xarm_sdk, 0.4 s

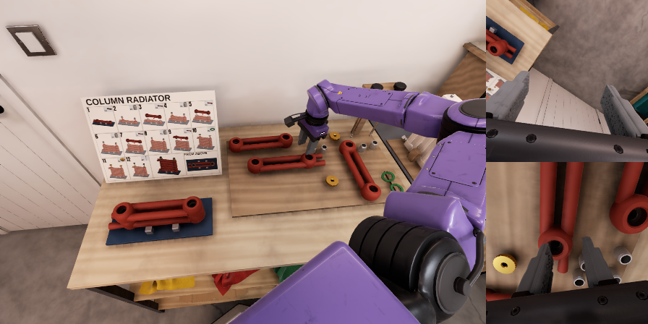R 449 -526 97, 0 1 -100, 99 -17 0, 40. L 469 372 460, 0 0 -100, 0 100 0, 94. Base. Head -33 52. Camera 113 -41 695, 52 -34 -78, -54 -84 0
right.set_servo_cartesian([448.6, -526.3, 96.7, 179.8, -0.5, 80.5])
right.set_gripper_position(359)
left.set_servo_cartesian([468.5, 371.8, 460.4, -180.0, 0.0, -180.0])
left.set_gripper_position(850)
base.move(0.0, 0.0, 0.0)
head.move(-32.9, 51.7)

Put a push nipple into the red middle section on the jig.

right.set_servo_cartesian([438.0, -622.2, 78.8, 179.8, 0.2, 82.8])
left.set_servo_cartesian([468.8, 372.0, 460.3, -180.0, 0.0, -180.0])
base.move(0.1, 0.0, 0.0)
head.move(-32.8, 51.7)
